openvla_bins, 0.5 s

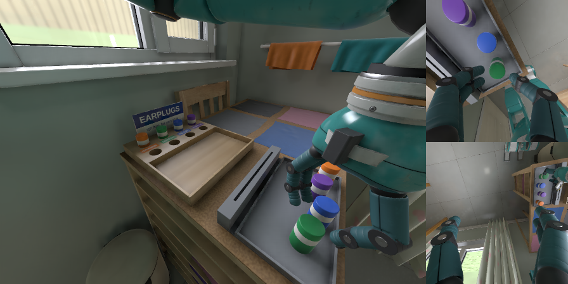R 418 -128 -148, 0 85 52, -70 -37 61, 126, tips 0 -75 146, 12 74 147, -12 74 147. L 149 99 198, -1 85 52, 26 51 -82, 43, tips 0 31 146, 12 -29 147, -12 -30 147. Base. Head 46 31. Camera 278, 0 -85 -52

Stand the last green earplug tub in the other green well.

128 128 128 128 128 128 255 128 128 128 128 128 128 128 128 128 129 134 129 128 128 128 87 128 128 128 128 128 128 128 128 128 128 128 128 128 128
